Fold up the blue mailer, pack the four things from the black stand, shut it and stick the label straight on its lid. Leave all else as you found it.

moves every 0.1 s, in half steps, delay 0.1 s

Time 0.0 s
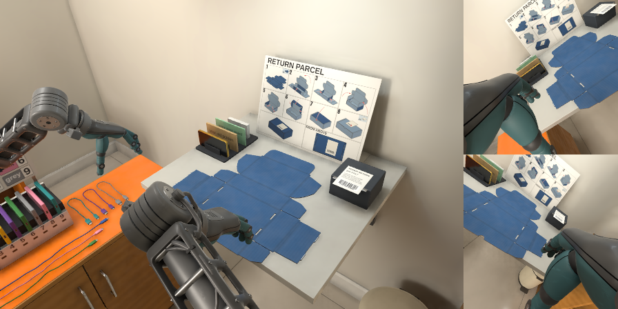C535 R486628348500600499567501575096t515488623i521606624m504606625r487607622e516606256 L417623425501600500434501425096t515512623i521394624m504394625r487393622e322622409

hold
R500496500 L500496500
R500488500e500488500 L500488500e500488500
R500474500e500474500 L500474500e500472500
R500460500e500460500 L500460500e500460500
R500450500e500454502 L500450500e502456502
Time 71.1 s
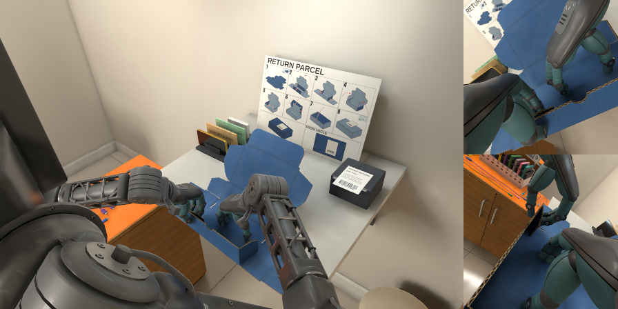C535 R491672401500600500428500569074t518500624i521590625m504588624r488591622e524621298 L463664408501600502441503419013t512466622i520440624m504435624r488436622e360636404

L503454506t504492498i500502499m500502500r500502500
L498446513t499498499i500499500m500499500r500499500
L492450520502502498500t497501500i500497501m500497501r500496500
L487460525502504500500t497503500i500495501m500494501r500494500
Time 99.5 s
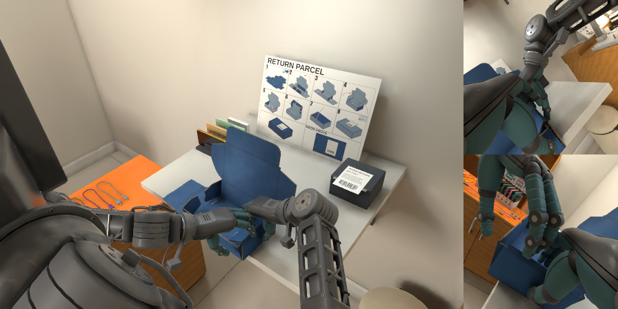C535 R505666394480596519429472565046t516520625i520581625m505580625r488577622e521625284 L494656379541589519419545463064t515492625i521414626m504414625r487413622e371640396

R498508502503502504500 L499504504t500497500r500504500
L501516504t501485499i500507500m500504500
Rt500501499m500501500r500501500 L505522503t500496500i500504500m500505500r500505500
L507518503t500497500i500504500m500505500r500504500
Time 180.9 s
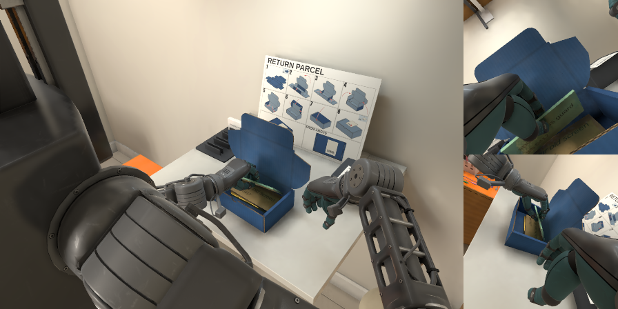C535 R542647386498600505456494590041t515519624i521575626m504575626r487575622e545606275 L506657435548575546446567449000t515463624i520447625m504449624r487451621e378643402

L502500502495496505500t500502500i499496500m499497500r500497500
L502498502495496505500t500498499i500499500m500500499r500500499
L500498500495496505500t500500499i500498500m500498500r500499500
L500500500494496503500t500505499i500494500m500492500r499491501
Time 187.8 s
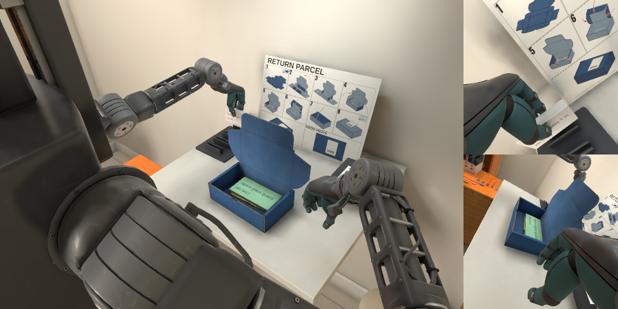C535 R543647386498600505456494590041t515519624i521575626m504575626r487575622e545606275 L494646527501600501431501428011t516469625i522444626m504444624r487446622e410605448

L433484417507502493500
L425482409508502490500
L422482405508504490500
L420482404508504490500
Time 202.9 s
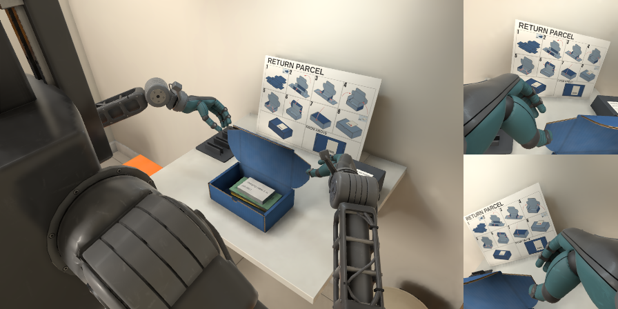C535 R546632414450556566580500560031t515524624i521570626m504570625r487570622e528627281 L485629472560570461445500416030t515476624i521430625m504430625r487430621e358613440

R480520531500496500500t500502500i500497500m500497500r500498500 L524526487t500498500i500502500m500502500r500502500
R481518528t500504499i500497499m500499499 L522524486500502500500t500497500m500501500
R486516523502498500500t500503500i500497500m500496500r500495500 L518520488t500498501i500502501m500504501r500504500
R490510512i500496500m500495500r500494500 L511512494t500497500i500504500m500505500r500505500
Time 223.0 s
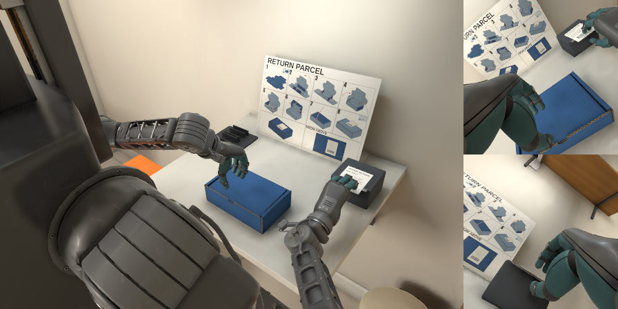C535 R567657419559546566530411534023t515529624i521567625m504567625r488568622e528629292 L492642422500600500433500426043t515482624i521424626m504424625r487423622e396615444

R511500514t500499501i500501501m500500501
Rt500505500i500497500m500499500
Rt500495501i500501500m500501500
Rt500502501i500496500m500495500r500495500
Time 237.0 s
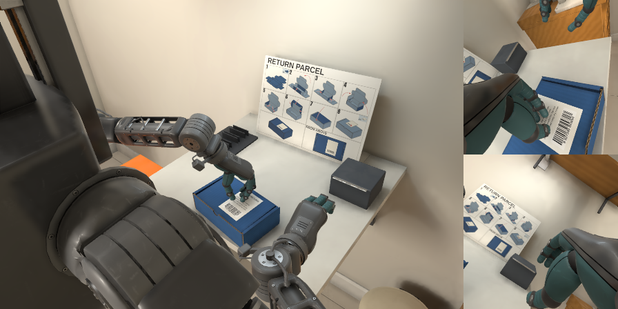C535 R538644381541571557542430557052t514513624i521580625m504580625r487580622e537603256 L494651416490600499401490493011t515466624i522441626m504440625r487439622e391611447

L470456543501494494500t500505500i499493500m500494500r500495500
L454474556500492492500m500496500
L449484563502490489500t500506500i500494500m500495500r500495500
L450486565502488489500i500496500m500496500r500496500
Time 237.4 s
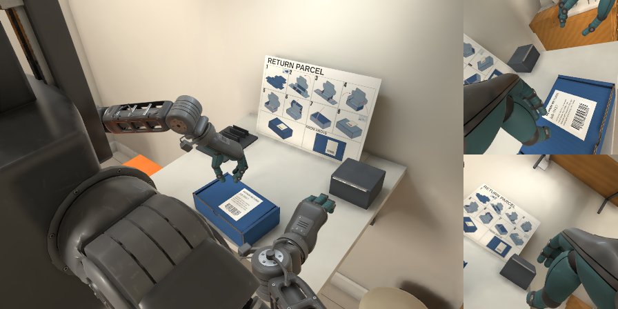C535 R538644381541571557542430557052t514513624i521580625m504580625r487580622e537603256 L488642425495600500401495489021t515471624i521435625m504435625r487435622e383607451

L450486567502488487500t500505500i500495500m500495500r500495500
L448486567502488487500t500505500i500495500m500495500r500495500
R500502500 L448488567502490489500t500505500i500495500m500495500r500495500
L450486565502490489500t500505500i500495500m500495500r500495500
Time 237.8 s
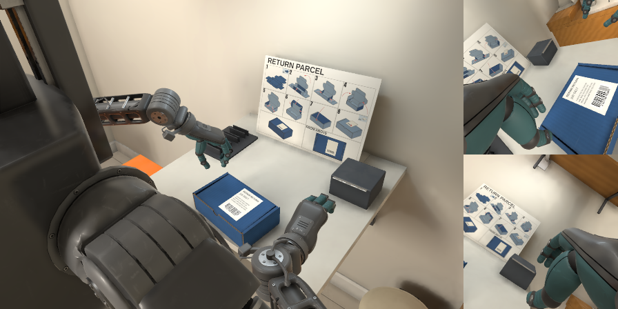C535 R538644381542571557542430557052t514513624i521580625m504580625r487580622e537603256 L478639439504600501402504480033t515477624i521429625m504429625r487429622e365601451

L450488565502488489500t500505500i500495500m500495500r500495500
L448486567502488489500t500505500i500495500m500495500r500495500
L450488565502488489500t500505500i500496500m500495500r500495500
L453488560502490489500t501505500i500496500m500496500r500496500
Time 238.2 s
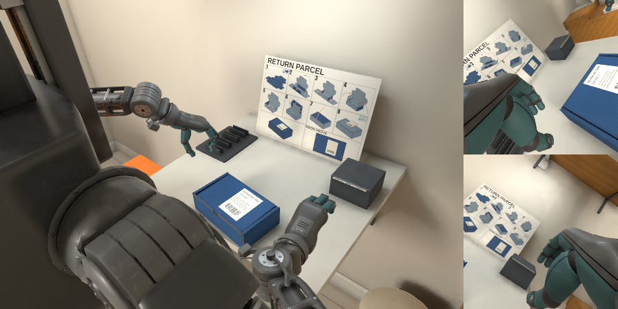C535 R539645381542571557542430557052t514513624i521580625m504580625r487580622e537603256 L468636452511599503404512473044t514482624i521423625m504423625r487423622e350591449

L459490553502492489500
L476494533
L490498512502498498500t500501500
hold
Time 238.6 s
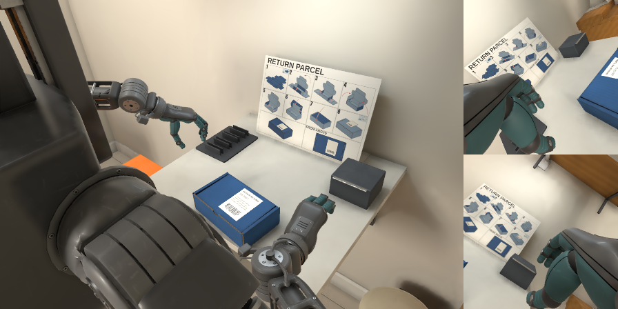C535 R538645381542571557542430557052t514513624i521580625m504580625r487580622e537603256 L461634461517598505407517469052t515486624i521420625m504420625r487420622e340582446

hold
L500500500
hold
R500500502
hold
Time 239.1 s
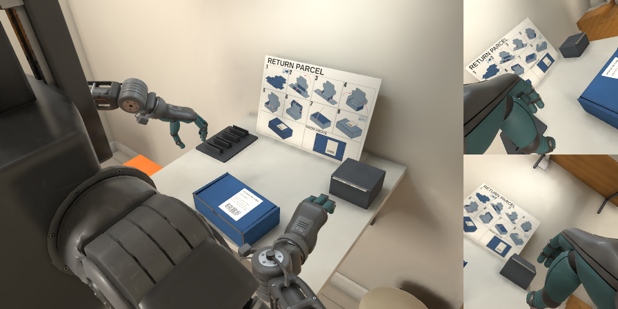C535 R539645381542571557542430557052t514513624i521580625m504580625r487580622e537603256 L461634461517598506407518469052t515487624i521420625m504420625r487419622e340582446

hold
hold
R473506507496488501500t501502500r500499500 L511506475499506504500t500499500m500501500r500502500
R444512517493476504500t501501500r500497500 L523512451498512509500t500494500i500503500m500502500r500505500e529526511
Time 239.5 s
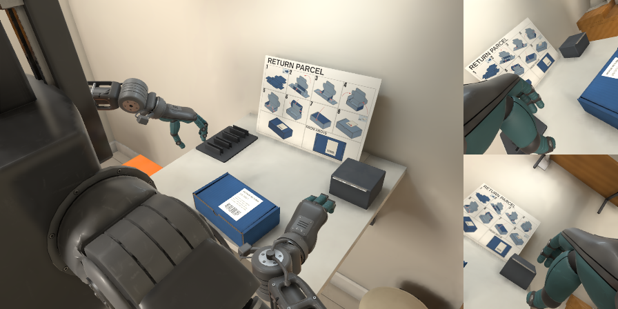C535 R538645382541571557542430557052t514513624i521580625m504580625r487580622e537603257 L461634461516598506407517469052t515487624i521420625m504420625r487419622e340582446

R419518524489464504500t501506500i500497500m500499500 L532516433498514511500t500495500i500505500m500505500e540534515
R407520526485458505500t500505500i500495500m500495500r500496500 L534516432500516510500t500495500i500505500m500505500r500506500
R400522530485454507500t500504500 L533518430500516510500t500496500i500505500m500505500
R404524529485456507500i500497500m500495500r500497500 L531518429498516513500i500505500m500505500r500506500
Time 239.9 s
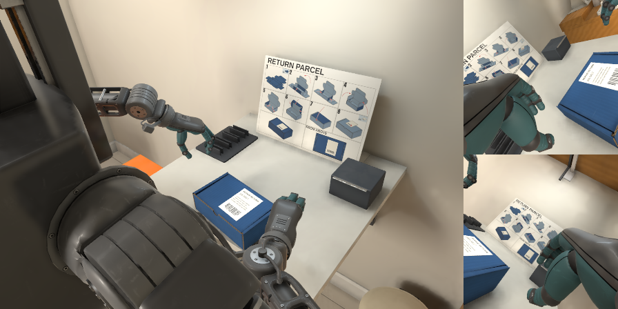C535 R521649387524577559527436572044t515518624i521576625m504578625r487577622e537605258 L467638448510599503403510479042t515481624i521425625m504425625r487426622e347588448

R423530525489466506500t500503500i500498500m499500500 L531516429498516513500t500497500i500505500m500505500
R449538520493478504500t500499500i500499500m500501500r500499500 L533516430498516513500t500497500i500505500m500505500r500506500
R472544514496488503500t500505500i500496500m500498500 L533516430498516511500t500496500i500505500m500505500
R487546509t500499500i501500500m500498500e490522512 L533518428498516511500t500491500i500505500m500505500r500506500
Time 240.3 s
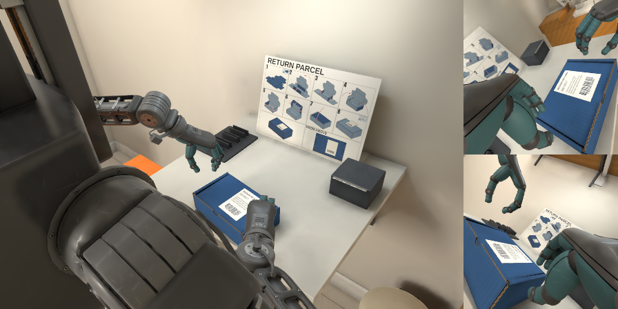C535 R506656391510582557513442581041t515520624i521574625m504576625r488575622e536610263 L473641433501600502401501490032t515478624i521431625m504431625r487432622e359597450

R494542503i500501500 L531518429498518511500t500496500i500505500m500505500
R498536502t500498500i500502500 L531518431498518513500t500495500i500505500m500505500r500506500
R502524500 L530520435498516511500t500496500i500505500m500505500
L525526442500512508500i500504500
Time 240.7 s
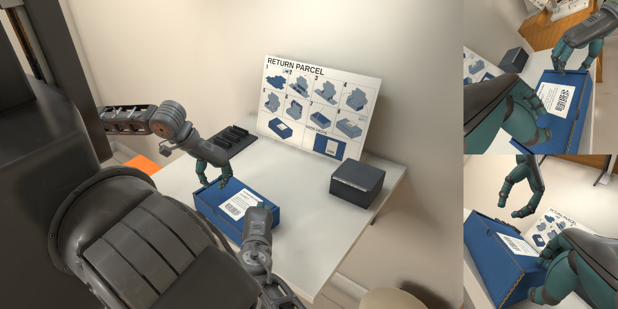C535 R505661392509581558512441580041t515520624i521574625m504576623r488575622e534614265 L480645419493600501400493502019t516472624i521437625m504437626r487438622e372605450

L515536460499508506500t499496500
Rm500496502 L506546480t500498499i500502499m500502499
Rm500496503 L501544494t500494498i500504499m500503499
Rm500495503 L502534498t500498500i500501500m500501500
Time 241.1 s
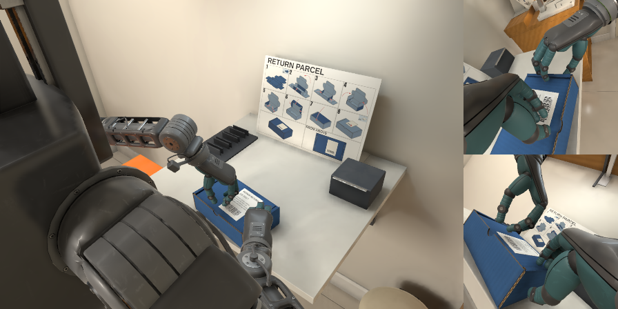C535 R505661392509580559512441580041t515520624i521574625m504577624r488575622e533614264 L483653411489599501401489507011t515467624i521441625m504440625r487440622e380610448

L508518490t500495499i500503500m500501500
L515510483t501492498i500504499m500502499e522506496
Rm501495503 L521508473t500502501i500495501m500497501
L525506471i500491502m500495502
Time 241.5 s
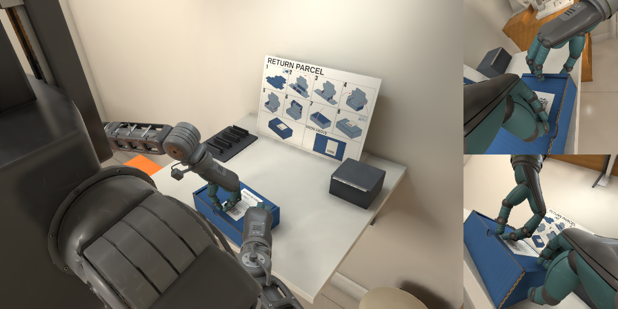C535 R505661392509580559512440579040t515520624i521574625m504575624r488575622e533614264 L485656409490599501401490507000t516460622i521448623m504445623r487441622e382613446

L527504470i501489503m500493503r500499500
L526504479i501489503m500493503
Rm500496502 L528504497i501489503m500493503
L527504515i501489503m500493503
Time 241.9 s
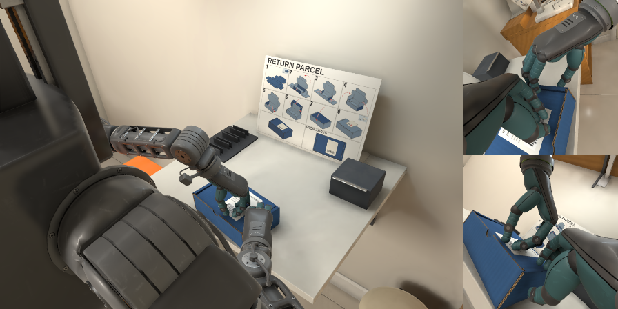C535 R505661392510580559512440579040t515520624i521574625m504575625r488575622e533614264 L491656404490600501401490507008t515466624i521444624m504443624r487440622e389615445

L524506528i501489503m500493503
L515506534i500490503m499493503
L497508535i500490503
Rm500495501 L481510538i500491503m499494503
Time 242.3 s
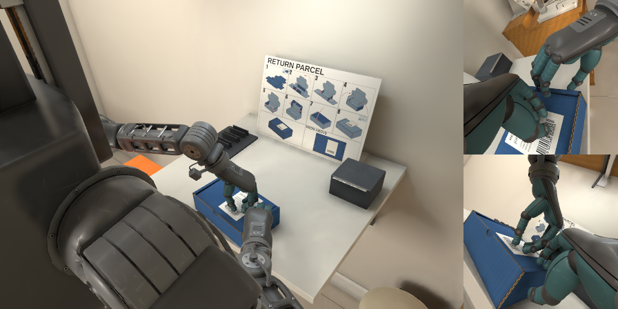C535 R505661392509580559512440579040t515520624i521574625m504575626r488575622e533614264 L495655408490600500401490507011t515466624i521440625m504440625r487440622e392614445

L469512541
R500522502m499495501 L467514541m500498502
L477514539i499498501
Rm499495501 L491516538i499501500m500501500
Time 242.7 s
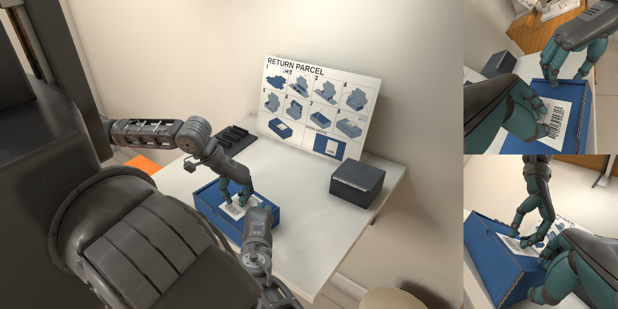C535 R505661392509580559511440579040t515520624i521574625m504575626r488575622e533614264 L492655415492600500401492507017t515466624i522433627m504436627r487440622e387612447

L508516539i499502500m500501500
Rm500494501 L519514535i499501500m500501500
L524512520i499500500
L527512503m500498501
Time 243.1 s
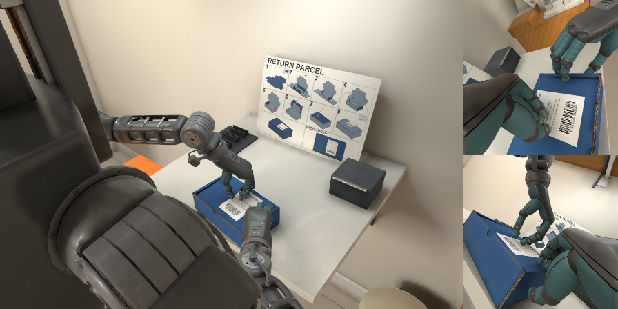C535 R505661392509580559511440579040t515520624i521574625m503575625r488575622e533614264 L495655420491600500401491507010t515466624i521442626m504441625r487440622e387611448

L528510486i500494501
L528508474
L524506469i501490502m500494502
L520504469i501490502m500493502
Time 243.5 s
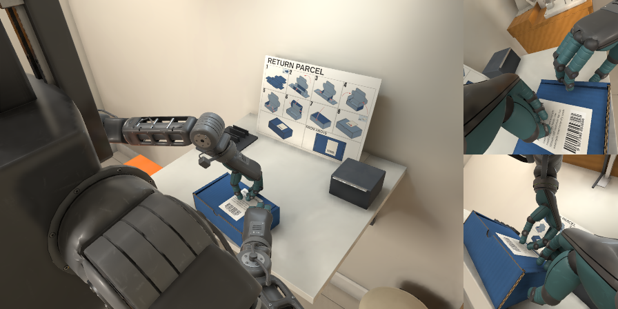C535 R505661392509580559511440579040t515520624i521574625m504574625r488575622e533614264 L500655417490600501401490507008t515466625i520444624m504443624r487440622e394612446

L509490484i501490502
Rm501495501 L497478496m499495502
L495478505i500498501m500499501
Li500504499m500502499
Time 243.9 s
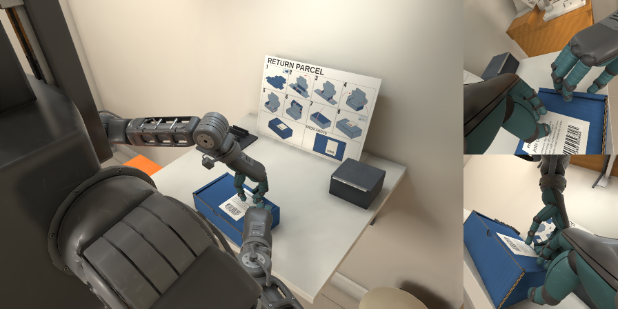C535 R505661392509580559511440579040t515520624i521574625m504575625r488575622e533614264 L502652415490599501401490507016t515466624i521434626m504437627r487440622e398613445

Li500506499m500503499
Lm500503499
hold
hold
L496500503
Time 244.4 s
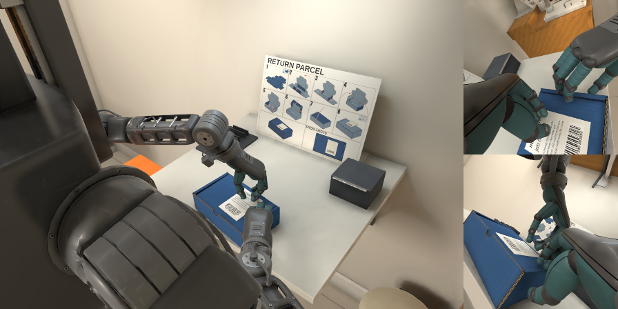C535 R505661392509580559512440579040t515520624i521574625m504575625r488575622e533614264 L502652415490599500401490507011t515466624i521440625m504440625r487440622e398612446

Rm500494500
hold
hold
hold
R502494498m500493501 L490474510e494482513
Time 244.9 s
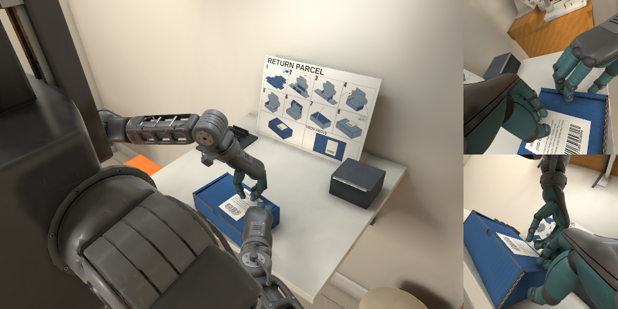C535 R505661392509580559512440579040t515520624i521574625m504575625r488575622e533614264 L502652415490599500401490507011t515466624i521440625m504440625r487440622e397612446

R505466495m500494501 L482452522t500501500i500499500m500499500r500498500
R509440496 L472444536502498498500
R521430492494500501500t500498500i500502500m500505500r500502500 L465458540501496496500t500504500i500496500m500496500r500496500
R550440484490500502500m500507500 L458472545500494492500
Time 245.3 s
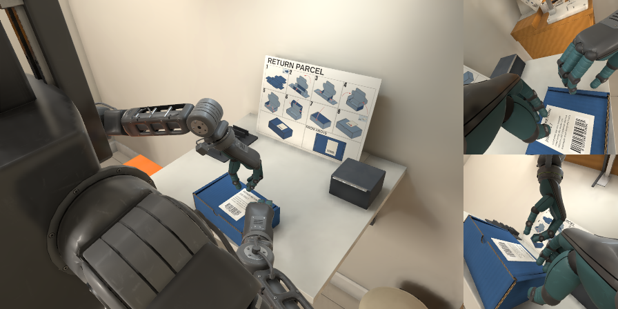C535 R506655392509582557512442581037t515520624i521574625m504569626r488575622e537610264 L498644419490600501401490506012t515467624i521439625m504440625r487439622e394608449

R579454478486500503500t500496500i500504500m500509499r500504500 L453486550498492492500t500505500i500495500m500495500r500495500
R601466474482500502500t500496500r500504500 L452492554500490490500t500504500m500496500
R604470471482500502500t500496500i500504500m500505500r500504500 L452492554500490490500t500505500i500495500m500495500r500495500
R591474476484500503500 L450492555500490490500t500504500m500496500r500496500
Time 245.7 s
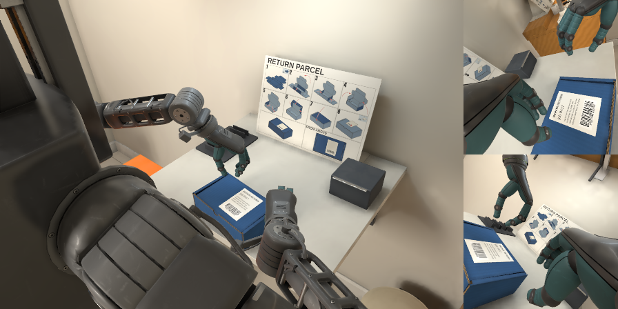C535 R520645387508587549513450586047t515516624i521578625m504578625r487578622e544593260 L490640429497600501400497501022t515472624i521434625m504434625r487434622e380605452

R570480482488500502500 L450492557500490490500t500505500i500495500m500496500r500496500
R539488490 L450492557500490490500t500504500i500496500m500496500r500496500
L450492555500490490500t500505500i500495500m500495500r500496500
R500502500 L450492555500490490500t500505500i500496500m500495500r500496500
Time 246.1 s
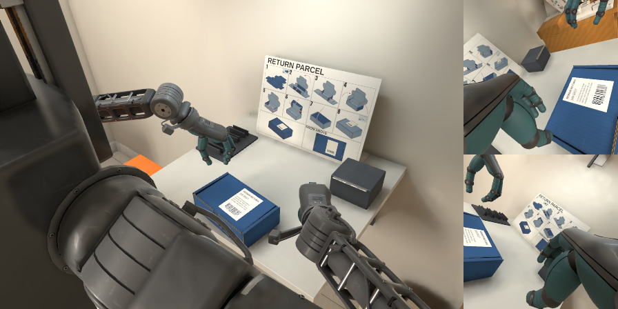C535 R535640383507590542514457589052t515514624i521580625m504581626r487581622e546580256 L480638440504600501400504494033t515477624i521429625m504429625r487429622e364599451

L452492554502490489500t500505500i500496500m500496500r500496500
L452492554500490490500t500505500i500496500m500496500r500495500
L452492554500490490500t500505500i500495500m500496500r500495500
L455494550500490492500t500504500m500496500r500496500
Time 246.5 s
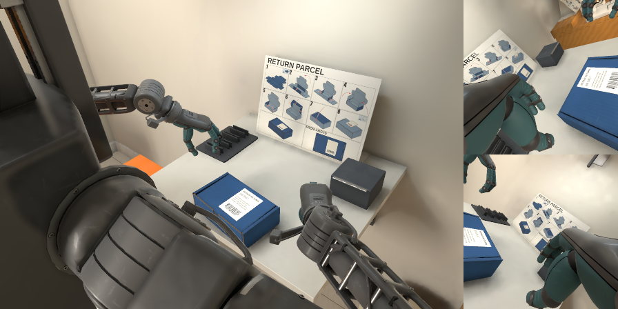C535 R535641383507590542514457589052t515514624i521580625m504581626r487581622e547581256 L470636451512599502402512487044t515483624i521424625m504424625r487423622e350591449

L461494542500492492500
L476496525501494494500
hold
L500500500
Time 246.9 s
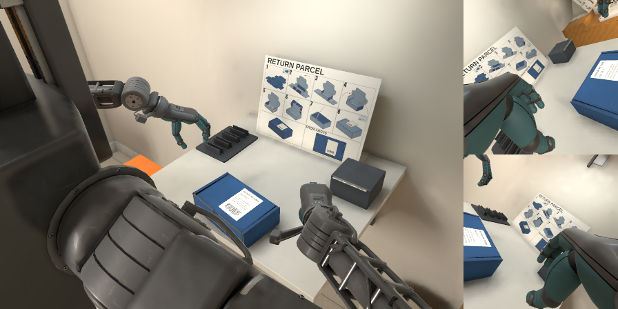C535 R535641383507590542514457589052t515514624i521580625m504581626r487581622e546581256 L462634460517598503403518481051t515486624i521420625m504420626r487420622e341583446

hold
hold
hold
L502502500
hold
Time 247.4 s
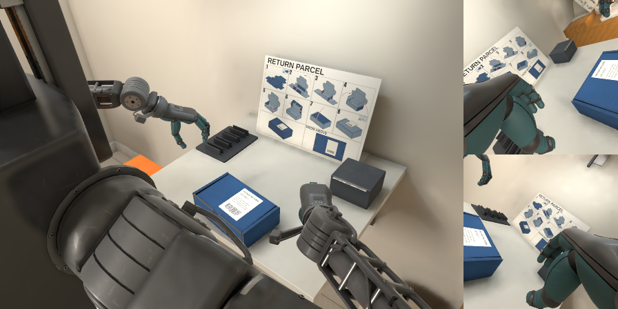C535 R535641383507591542514457589052t515514624i521580625m504581626r487581622e547581256 L462634460518598503403518481051t515486624i521420625m504420626r487420622e341583446

hold
hold
hold
hold
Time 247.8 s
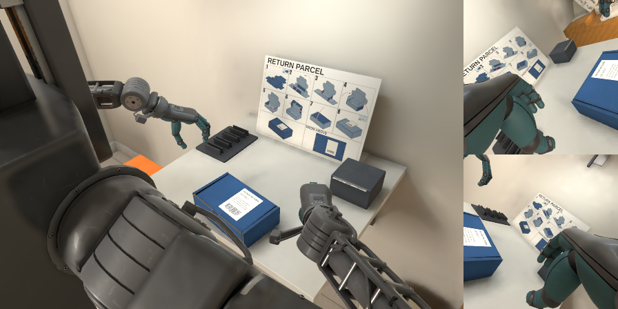C535 R535641383507591542514457589052t515514624i521580625m504581626r487581622e547581256 L463635460518598503403518481051t515486624i521420625m504420626r487420622e341583446

hold
hold
hold
hold
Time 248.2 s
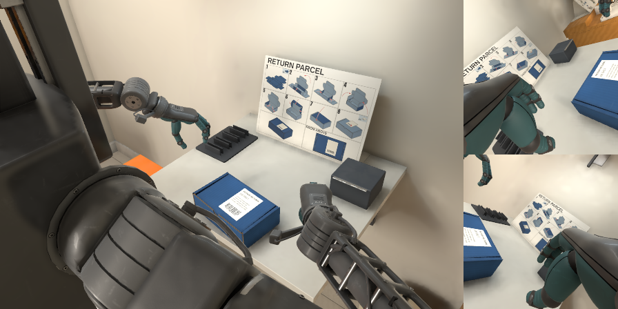C535 R535641383507590542514457589052t515514624i521580625m504581626r487581622e546581256 L463635460518598503403518481051t515486624i521420625m504420626r487420622e341583446

done
